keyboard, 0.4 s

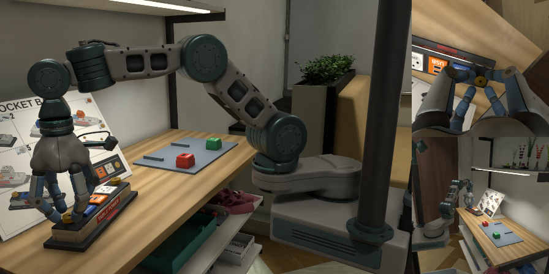R -283 316 630, 0 100 0, -64 0 -77, 34, tips 0 -27 157, 27 0 158, 0 26 157, -27 0 158. Base. Camera 392, -1 26 96, 100 2 0

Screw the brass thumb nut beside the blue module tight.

> a1 q50
